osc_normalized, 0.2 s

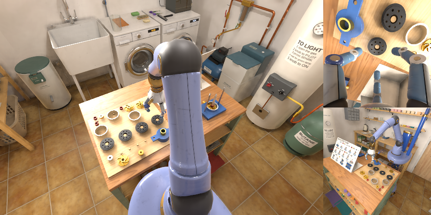R 504 -130 109, 0 1 -100, 100 3 0, 77, tips 0 -47 147, 40 23 147, -40 23 147. Base. Head -29 49. Camera 9 113 754, 58 -32 -75, -48 -88 0

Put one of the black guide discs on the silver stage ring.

[-0.002, 0.002, -0.191, 0.000, 0.000, 0.000, -0.09, 0.000, 0.000, 0.000, 0.000, 0.000, 0.000, 0.000, 0.000, 0.000, 0.000, 0.000, 0.000, 0.000, 0.000]
